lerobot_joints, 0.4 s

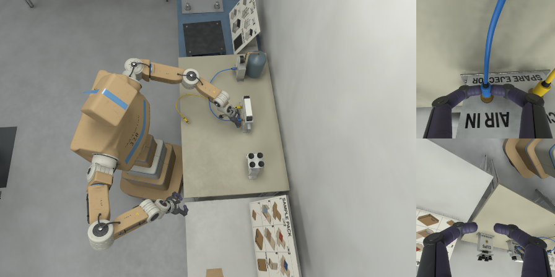R joints -40 122 31 124 -39 4 19, 397 -311 194, 34 29 -89, -65 76 0, 26, tips 0 -21 130, 0 21 131. L joints 79 13 -97 39 -53 -18 37, 625 270 50, 47 11 -88, -23 97 0, 10, tips 0 14 128, 0 -12 129. Torso joints 569. Base. Camera 536 -451 1642, -5 33 -94, 98 19 1
{"right_j1.pos": -39.9, "right_j2.pos": 122.2, "right_j3.pos": 30.7, "right_j4.pos": 124.3, "right_j5.pos": -39.0, "right_j6.pos": 3.5, "right_j7.pos": 19.4, "right_grip.pos": 20, "right_thumb_x.pos": 0.0, "right_thumb_y.pos": -21.4, "right_thumb_z.pos": 130.4, "right_index_x.pos": 0.0, "right_index_y.pos": 21.0, "right_index_z.pos": 130.7, "left_j1.pos": 79.1, "left_j2.pos": 12.9, "left_j3.pos": -97.1, "left_j4.pos": 38.9, "left_j5.pos": -52.6, "left_j6.pos": -17.8, "left_j7.pos": 36.9, "left_grip.pos": 8, "left_thumb_x.pos": 0.0, "left_thumb_y.pos": 14.4, "left_thumb_z.pos": 128.1, "left_index_x.pos": 0.0, "left_index_y.pos": -11.8, "left_index_z.pos": 128.9, "t1.pos": 568.8, "forward.pos": 0.0, "left.pos": 0.0, "turn_left.pos": 0.0}

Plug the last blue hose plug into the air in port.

{"right_j1.pos": -40.5, "right_j2.pos": 122.8, "right_j3.pos": 31.0, "right_j4.pos": 123.6, "right_j5.pos": -38.7, "right_j6.pos": 3.8, "right_j7.pos": 19.5, "right_grip.pos": 20, "right_thumb_x.pos": 0.0, "right_thumb_y.pos": -21.7, "right_thumb_z.pos": 129.7, "right_index_x.pos": 0.0, "right_index_y.pos": 20.8, "right_index_z.pos": 131.0, "left_j1.pos": 78.7, "left_j2.pos": 6.9, "left_j3.pos": -98.4, "left_j4.pos": 24.2, "left_j5.pos": -50.4, "left_j6.pos": -11.5, "left_j7.pos": 30.9, "left_grip.pos": 0, "left_thumb_x.pos": 0.0, "left_thumb_y.pos": -3.2, "left_thumb_z.pos": 117.0, "left_index_x.pos": 0.0, "left_index_y.pos": 14.7, "left_index_z.pos": 109.7, "t1.pos": 568.8, "forward.pos": -0.1, "left.pos": 0.0, "turn_left.pos": 0.0}
